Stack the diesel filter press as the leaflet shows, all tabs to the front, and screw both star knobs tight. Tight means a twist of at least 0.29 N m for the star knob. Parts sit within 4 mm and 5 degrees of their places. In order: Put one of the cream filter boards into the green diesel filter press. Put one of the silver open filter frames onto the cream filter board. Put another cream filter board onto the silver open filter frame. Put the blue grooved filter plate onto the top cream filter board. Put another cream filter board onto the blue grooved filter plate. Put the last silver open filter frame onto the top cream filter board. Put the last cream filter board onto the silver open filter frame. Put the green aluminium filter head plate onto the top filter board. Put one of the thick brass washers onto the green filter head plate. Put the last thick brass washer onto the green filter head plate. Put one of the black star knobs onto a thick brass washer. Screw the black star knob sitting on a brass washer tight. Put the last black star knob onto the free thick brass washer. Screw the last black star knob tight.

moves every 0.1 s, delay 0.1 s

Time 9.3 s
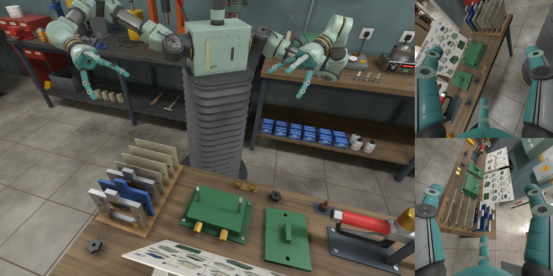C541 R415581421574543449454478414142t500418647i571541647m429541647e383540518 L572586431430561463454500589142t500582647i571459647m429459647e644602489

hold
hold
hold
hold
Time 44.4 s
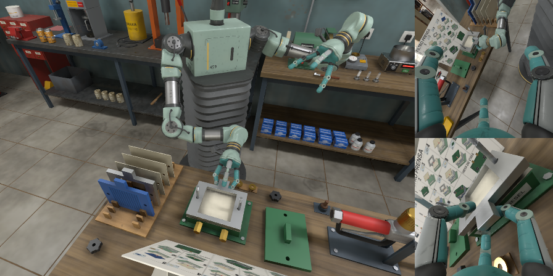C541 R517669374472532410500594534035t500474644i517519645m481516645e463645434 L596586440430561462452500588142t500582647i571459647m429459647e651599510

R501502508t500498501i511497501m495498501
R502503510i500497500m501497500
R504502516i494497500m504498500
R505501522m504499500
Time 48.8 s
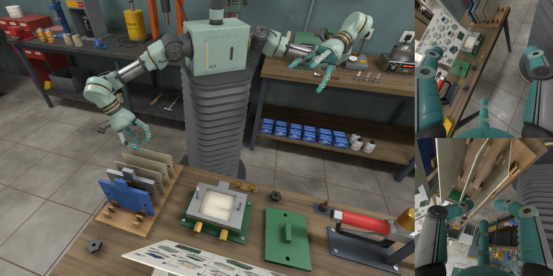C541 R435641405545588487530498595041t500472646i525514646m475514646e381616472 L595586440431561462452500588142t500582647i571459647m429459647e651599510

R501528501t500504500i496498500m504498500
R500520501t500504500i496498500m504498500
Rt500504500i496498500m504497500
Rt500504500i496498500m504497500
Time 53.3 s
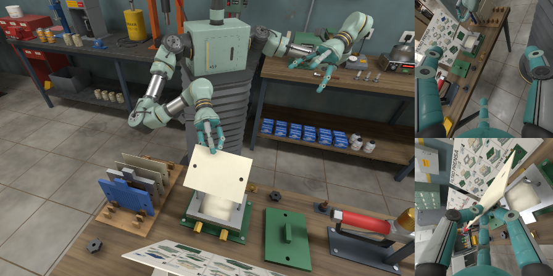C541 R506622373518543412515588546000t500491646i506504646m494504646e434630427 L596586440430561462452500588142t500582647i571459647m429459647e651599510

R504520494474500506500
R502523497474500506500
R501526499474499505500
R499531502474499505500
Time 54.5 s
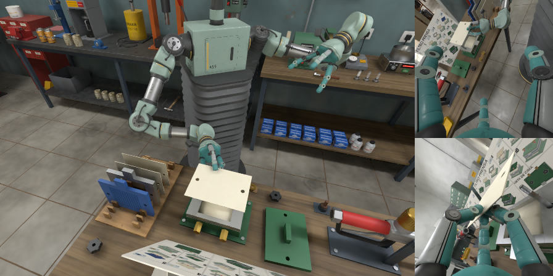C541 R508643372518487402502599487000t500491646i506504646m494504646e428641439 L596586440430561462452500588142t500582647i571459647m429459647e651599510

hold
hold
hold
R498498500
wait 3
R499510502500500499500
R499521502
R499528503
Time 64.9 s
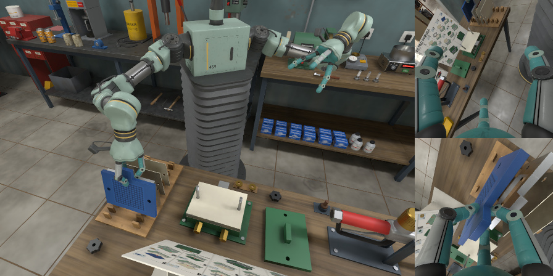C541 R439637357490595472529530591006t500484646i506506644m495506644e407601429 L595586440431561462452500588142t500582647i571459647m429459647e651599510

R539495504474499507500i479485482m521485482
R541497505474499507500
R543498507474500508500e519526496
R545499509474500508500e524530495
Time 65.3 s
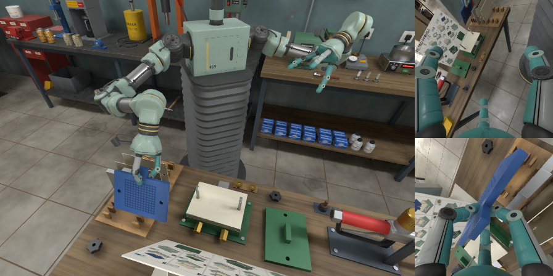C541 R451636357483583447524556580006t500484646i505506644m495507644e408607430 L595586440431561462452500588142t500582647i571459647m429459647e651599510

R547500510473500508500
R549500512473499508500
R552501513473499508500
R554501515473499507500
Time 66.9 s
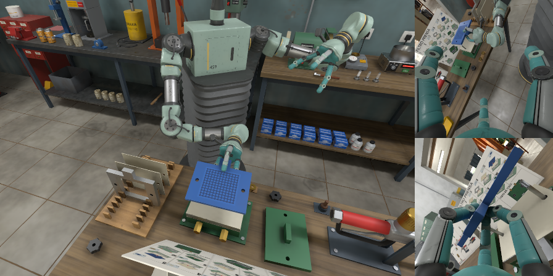C541 R515642368469492405497600492007t500483647i505507644m496507644e463640429 L596586440430561462452500588142t500582647i571459647m429459647e651599510

R499497501498500501500
hold
R499497501498500501500
R499497501
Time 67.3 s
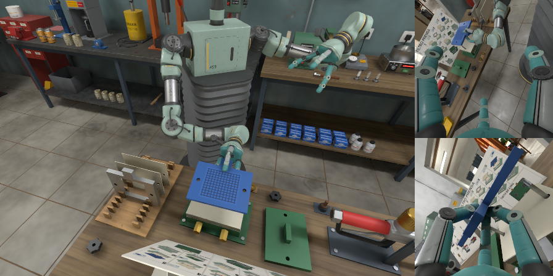C541 R516642368470491405497600491007t500483647i505507644m496507644e464640429 L596586440430561462452500588142t500582647i571459647m429459647e651599510

hold
R498498501497501500500
R497508501497503498500
R496518501497505497500
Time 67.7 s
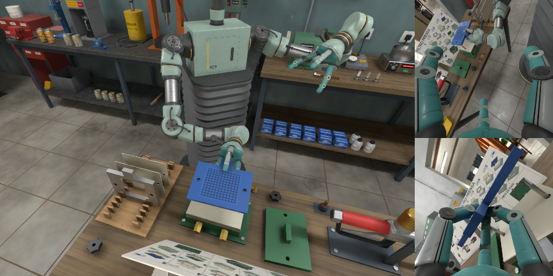C541 R516642368469490405497599490007t500483647i505507644m496507644e464640429 L596586440430561462452500588142t500582647i571459647m429459647e651599510

R496523501497505497500
R497522501498503498500
R498521502500501498500
R499521502504500497500
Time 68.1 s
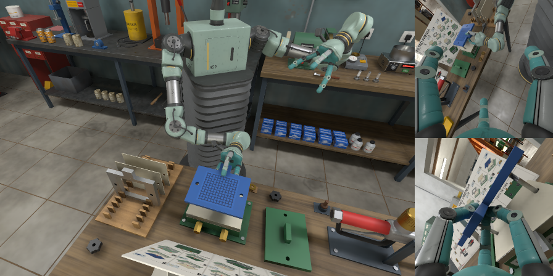C541 R515649368465489407499599489007t500483647i505507644m496507644e467643432 L596586440430561462452500588142t500582647i571459647m429459647e651599510

R499522503510499496500
R499521503516499494500
R499520503520499493500
R499519503522499492500
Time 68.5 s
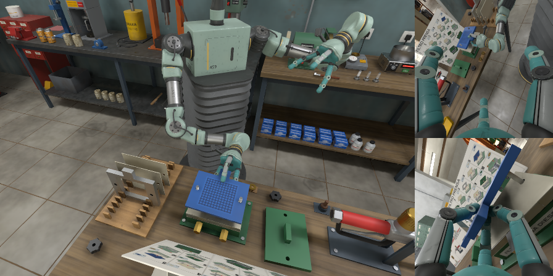C541 R515657369465502406504600501006t500484646i506507644m496508644e467645434 L596586440430561462452500588142t500582647i571459647m429459647e651599510

R500516503522499492500e496497497
R500513504520499492500t500522487
R500509503515499495500
hold
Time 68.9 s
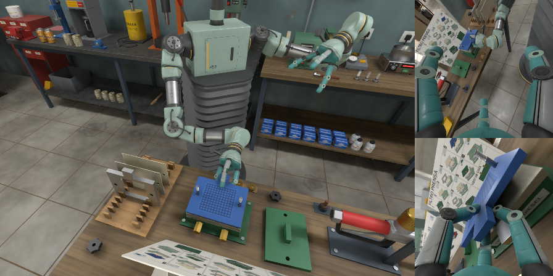C541 R515663369467526409513597523006t500486645i506508644m496508644e465645434 L596586440430561462452500588142t500582647i571459647m429459647e651599510

Rt500521488
Rm520482481
R500499503501500499500
Rt500520489
hold
R500501503502500499500t500515492i483487486m516486486
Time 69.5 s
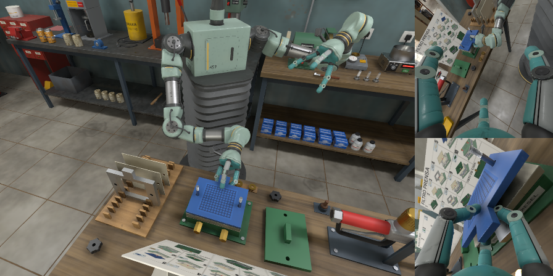C541 R515664369467530410514595527006t500486645i506508645m495509645e465644433 L596586440430561462452500588142t500582647i571459647m429459647e651599510

Rt500505498i494495496m506495496
R500501504t500499500i501500500m499500500
Rt500498500i502501500m498501500
R500500505t500497500i502501500m497501500
R500500506t500497499i503502499m497501499
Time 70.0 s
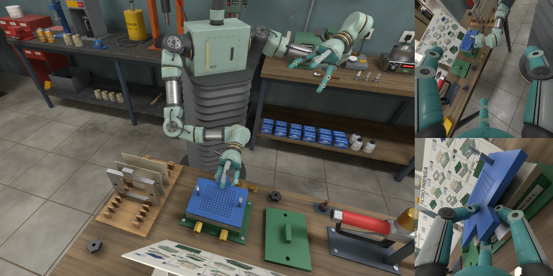C541 R515664369468532411514595528011t500484646i507509645m494510645e465645434 L596586440430561462452500588142t500582647i571459647m429459647e651599510

R501500508t500487500i516507500m483506500
R501500510t500488501i521508501m479507501
R501501512i522509501m478507501
R501502511i518507501m481506501
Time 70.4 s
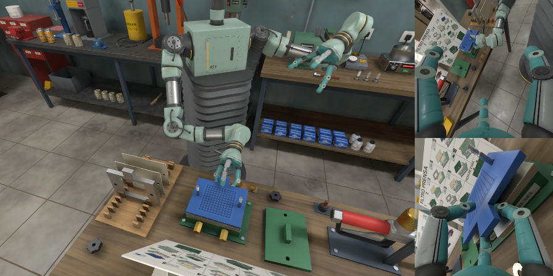C541 R516664371468532411514595529030t500473646i517512644m483513645e465645435 L596586440430561462452500588142t500582647i571459647m429459647e651599510

R502504511i515508502m486505501
R503505510m490505501
R503505510i498500501
R504502516i492497500m504498501
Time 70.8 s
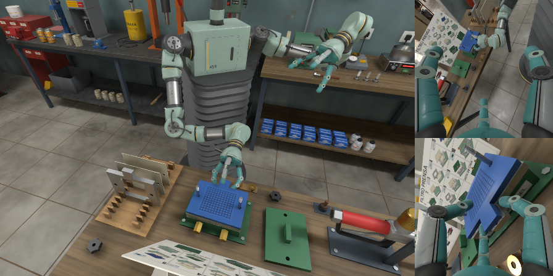C541 R517665374468532411514595529057t500470646i536519646m465518646e466647437 L596586440430561462452500588142t500582647i571459647m429459647e651599510

R505500523i491496500m509497501
R506498529i494497500m509496500
R506497530501499499500i495498500m506498500
R500490523504495496500
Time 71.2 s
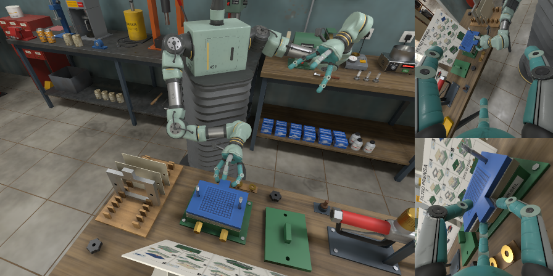C541 R518666380468532411514595529048t500470646i529516647m471516647e467651441 L596586440430561462452500588142t500582647i571459647m429459647e651599510

R489481514508491492500
R476473505512488489500e457491488
R467468500515487487500i501500500e449486484
R460466497517488486500i501500500e445483485
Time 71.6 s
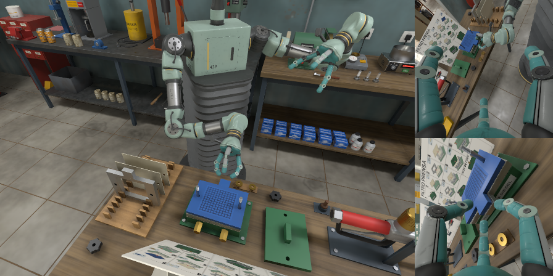C541 R518662386477540411518591536044t500470646i525515646m473515647e462653442 L596586440430561462452500588142t500582647i571459647m429459647e651599510

R455465496518490486500e445482488
R450465496519492486500
R445466495519493487500
R440467496520494487500
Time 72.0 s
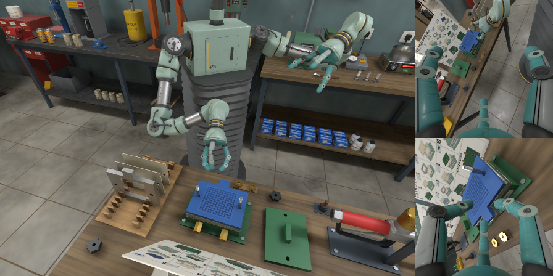C541 R505653385494558419526579555044t500470646i526515647m474515647e445648439 L596586440430561462452500588142t500582647i571459647m429459647e651599510

R437469497520495488500
R434471499521496488500
R432474500522497488500
R430477502522497488500e428455516
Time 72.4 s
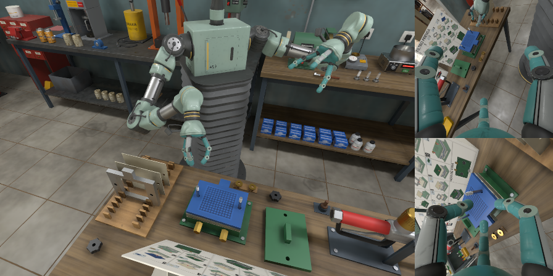C541 R487644384508574433532562572044t500470646i526515647m474515647e425638438 L596586440430561462452500588142t500582647i571459647m429459647e651599510

R429480504522497488500e433459524
R429483507522497488500e439464531
R429486509522497487500e446467534
R430489511521496487500e453470536
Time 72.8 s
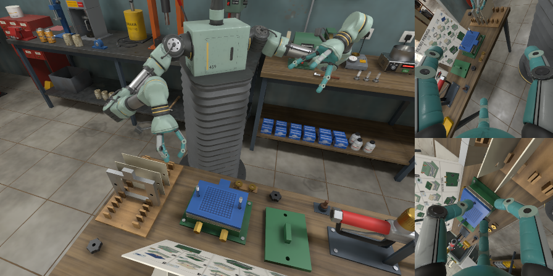C541 R465638385520586453536538585044t500470646i526515647m474515647e402624445 L596586440430561462452500588142t500582647i571459647m429459647e651599510

R431493513520495487500e460474536
R434497516519494486500e467479534
R439502518517494487500e475485530
R454508516513495489500
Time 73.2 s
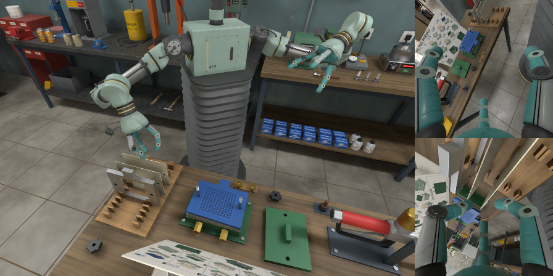C541 R444636390535590474535513593044t500470646i526515647m474515647e388616457 L595586440430561462452500588142t500582647i571459647m429459647e651599510

R471513512508496493500
R486512507
hold
hold
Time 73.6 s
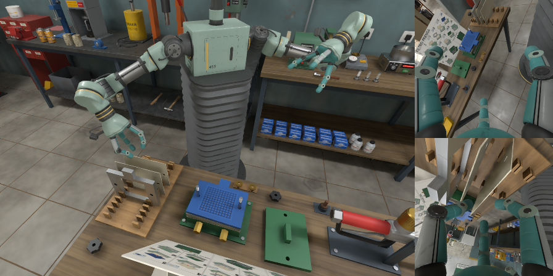C541 R432640394545588486531499595044t500470646i526515647m474515647e385615463 L595586440431561462452500588142t500582647i571459647m429459647e651599510

hold
hold
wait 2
R500500501
hold
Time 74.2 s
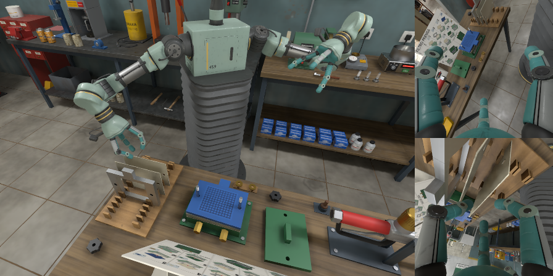C541 R432640394545588487531499595044t500470646i526515647m474515647e385616464 L595586440431561462452500588142t500582647i571459647m429459647e651599510

hold
hold
hold
R499509502t500504500i496498500m504497500
R499519502
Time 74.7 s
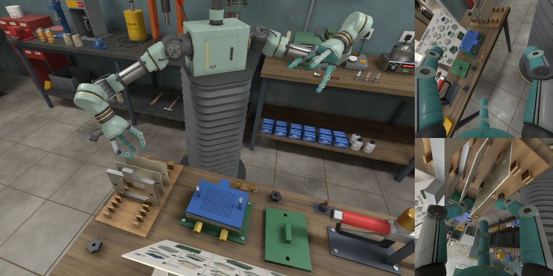C541 R432641394545588487531499595044t500470646i526515647m474515647e385616464 L595586440431561462452500588142t500582647i571459647m429459647e651599510

R499527502t500504500i496498500m504497500
R499526501t500504500i496498500m504498500
R499518501t500504500i496498500m504498500
Rt500504500i496498500m504498500
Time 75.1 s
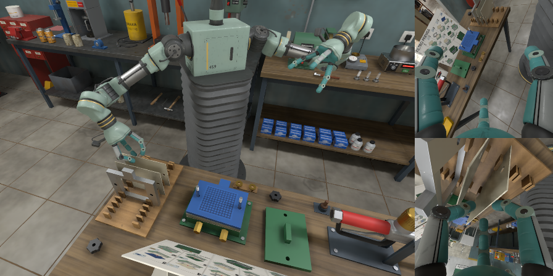C541 R432649394545588487531499595033t500476646i521512647m479512647e387621465 L595586440431561462452500588142t500582647i571459647m429459647e651599510

Rt500504500i496498500m504498500
Rt500504500i496498500m504498500
Rt500504500i496498500m504498500
Rt500504500i496498500m504497500
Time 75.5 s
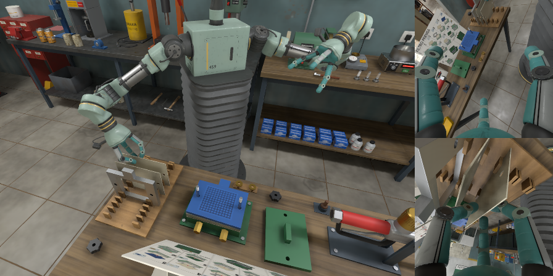C541 R431650394545588487531499595022t500481646i517510647m483510647e387623466 L595586440431561462452500588142t500582647i571459647m429459647e651599510

Rt500504500i496497500m504497500
Rt500504500i496497500m505497500
Rt500504500i495497500m505498500
Rt500504501i495498500m505498500
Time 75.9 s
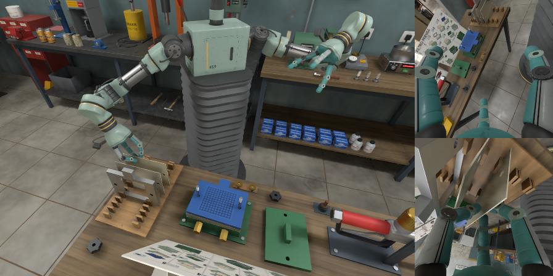C541 R432650394545588487531499595012t500486646i512507647m488507647e387623466 L595586440431561462452500588142t500582647i571459647m429459647e651599510

Rt500504501i495498500m505497500
Rt500505500i495497500m505497500
Rt500501499i495497499m503498499
Rt500504498i496497497m504497497
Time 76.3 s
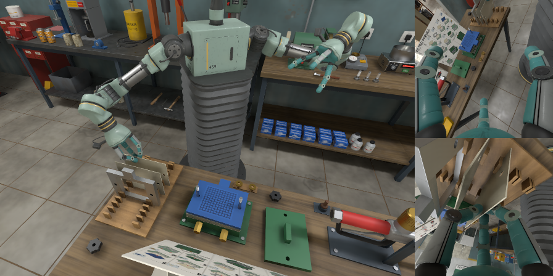C541 R431650394545588487531499595003t500489648i507505648m493505648e387623466 L595586440431561462452500588142t500582647i571459647m429459647e651599510

Rt500507496i493495494m508495494
Rt500511495i490494493m511493493
R500497501
R500489501
R500479501i491493494e496487494
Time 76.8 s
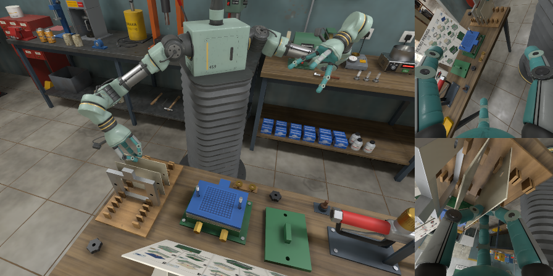C541 R432650394545588487531499595000t500491647i506504646m494504646e387623466 L595586440431561462452500588142t500582647i571459647m429459647e651599510

R500470502e493480493
R501464502e492474491
R502455502498500500500e489468492
R504444502496500500500e488463492
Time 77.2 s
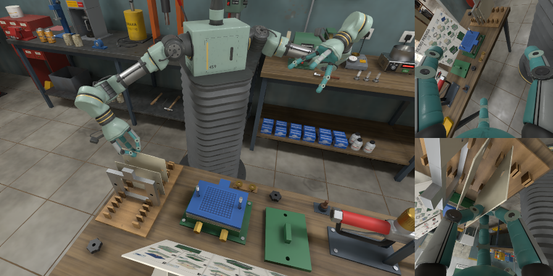C541 R432642394545588486531499595000t500491647i506504646m494504646e385618464 L595586440431561462452500588142t500582647i571459647m429459647e651599510

R508435501491501500500
R512431499486503500500
R518434495481504501500
R522441491477505503500
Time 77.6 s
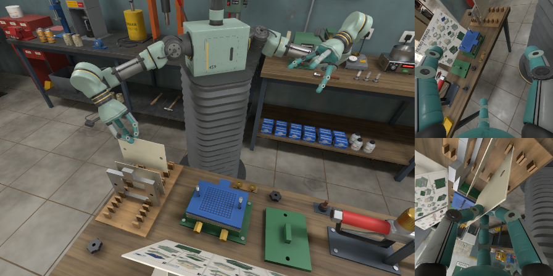C541 R434623393544587477533508594000t500491647i506504646m494504646e382607462 L595586440431561462452500588142t500582647i571459647m429459647e651599510

R527452485476506505500e505486484
R531463479476506507500e510489477
R535475473477507509500m509492493e518498468
R538485469477507511500e528509460
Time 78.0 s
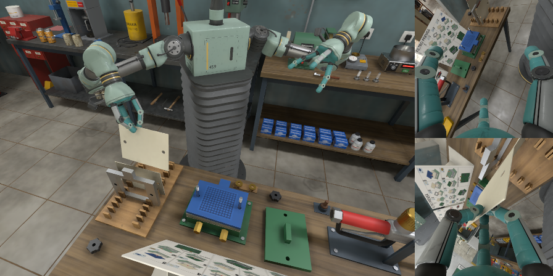C541 R442608387536581454537533587000t500491647i506504646m494504646e382601459 L595586440431561462452500588142t500582647i571459647m429459647e651599510

R542495466478507512500m510493493
R546503465478506513500
R549512467478505514500
R551518470478504514500
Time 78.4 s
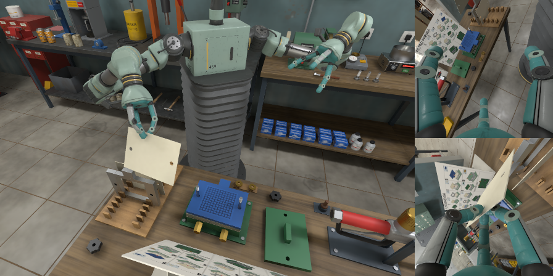C541 R454607376522572434536556574000t500491647i506504646m494504646e391605446 L595586440431561462452500588142t500582647i571459647m429459647e651599510

R551524475477503513500e561555473
R551528480477502513500
R550531487476501512500
R549532492476499511500
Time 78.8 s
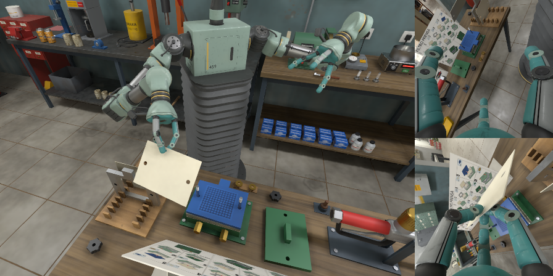C541 R470615366510557419528577557000t500491647i506504646m494504646e409619435 L596586440431561462452500588142t500582647i571459647m429459647e651599510

R547532497475498510500
R545531501475497509500
R543531505475496509500
R541530508474495508500
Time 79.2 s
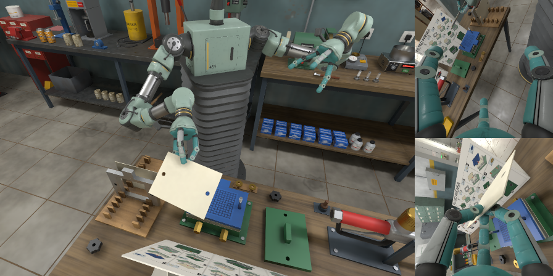C541 R484624364506536407518591536000t500491647i506504646m494504646e421635437 L596586440430561462452500588142t500582647i571459647m429459647e651599510

R540529511474494508500
R539529513474493507500
R537529516475493507500
R535529517475493506500
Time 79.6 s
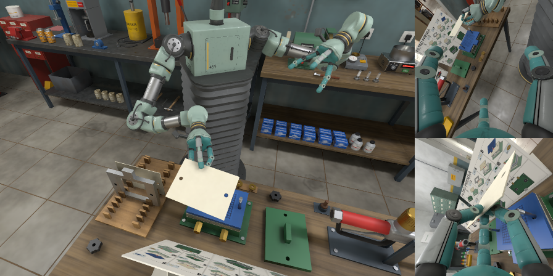C541 R497633367510511401508599512000t500491647i506504646m494504646e425643442 L596586440430561462452500588142t500582647i571459647m429459647e651599510

R529530517479493505500
R522528514483494504500
R513521510489496502500
hold
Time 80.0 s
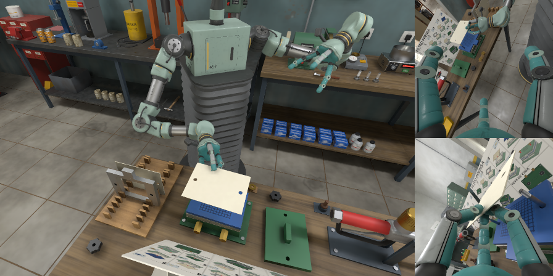C541 R507642371516490402502600490000t500491647i506504646m494504646e429648447 L596586440430561462452500588142t500582647i571459647m429459647e651599510

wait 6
R498498500
hold
hold
R497510501500499500500
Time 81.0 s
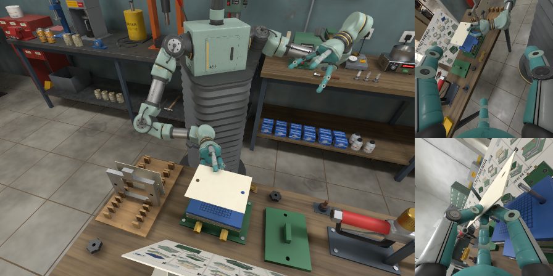C541 R508644372517487402502599487000t500491647i506504646m494504646e430649448 L596586440430561462452500588142t500582647i571459647m429459647e651599510

R497520502
R496526502
R497524502501499500500
R498517501503500500500
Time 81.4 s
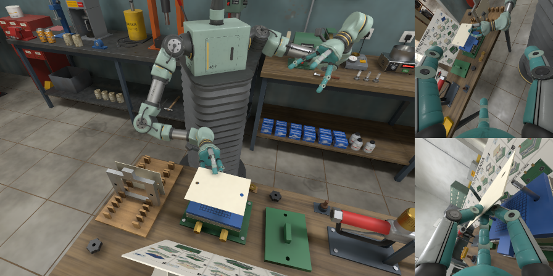C541 R507649372518487403502599487000t500491647i506504646m494504646e429650449 L596586440430561462452500588142t500582647i571459647m429459647e651599510

R499513501506500500500e500499498
R499510500512500501500
R499509500518500502500
R499508500522500502500
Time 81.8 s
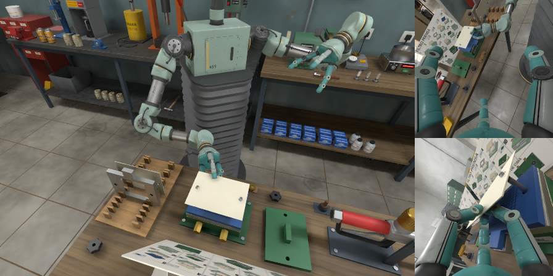C541 R507655372518492402502600492000t500491647i506504646m494504646e429651450 L596586440430561462452500588142t500582647i571459647m429459647e651599510

R498508501525500502500
R499508501525499502500
R499508500526499502500
R499508500524499502500
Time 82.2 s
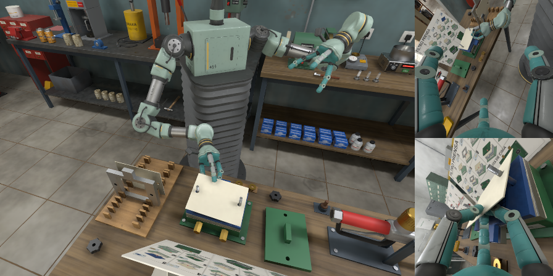C541 R507658372518517403500599517000t500491647i506504646m494504646e428649448 L596586440430561462452500588142t500582647i571459647m429459647e651599510

R499506500522499502500
R499504501515499501500
R499502501509499501500
hold
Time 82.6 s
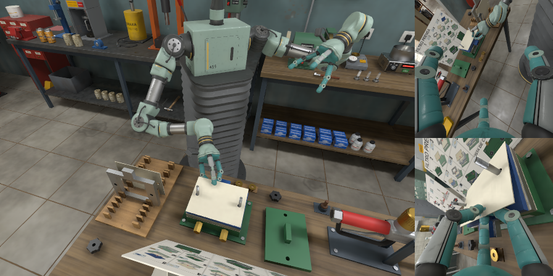C541 R507661372519539410498592540000t500491647i506505646m494505646e429647445 L596586440430561462452500588142t500582647i571459647m429459647e651599510

hold
hold
hold
Rt500506496i493495495m507495495
R499499501t500493499i506502499m495502499
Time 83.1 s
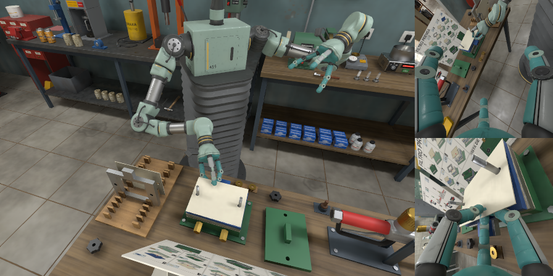C541 R507662372519542411497590542000t500491647i506505646m494505646e429646444 L596586440430561462452500588142t500582647i571459647m429459647e651599510

R500499502t500484500i519510501m481510501
R500499503t500480501i522511501m478511501
R500500504t500480501i524514501m481510501
R500501505t500488500i520515501m488507500
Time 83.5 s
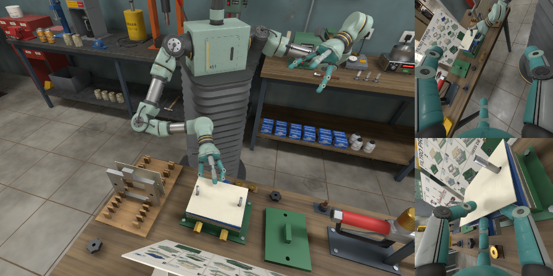C541 R507661373519542411497591542033t500474647i520508645m477513647e429646444 L596586440430561462452500588142t500582647i571459647m429459647e651599510

R500502508i517515501m492505500
R501503511i514514501m494504500
R503504518i512513501m496503500
R505504525i509513501m498503500
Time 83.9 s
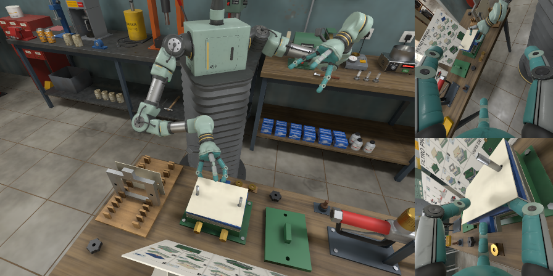C541 R508660374519542411497591542055t500465646i533512645m468517646e429647444 L596586440430561462452500588142t500582647i571459647m429459647e651599510

R501502532504500498500i506513501
R493500533508501497500i502513501m500503500
R475493523514501495500i500513501
R457483508519502495500i493500500m502499500
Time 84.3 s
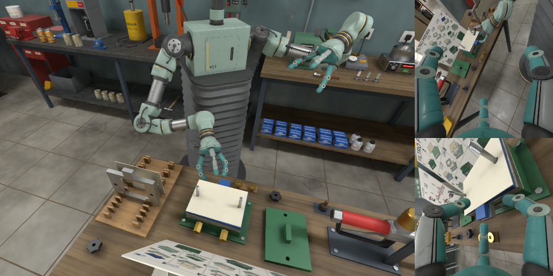C541 R508661383519546413498589546064t500465646i540524646m467520646e430650448 L596586440430561462452500588142t500582647i571459647m429459647e651599510

R443476496523503495500i491494500
R438473489525504496500i492493500m502498500
R437469486526505497500i495495500
R438467484526506499500
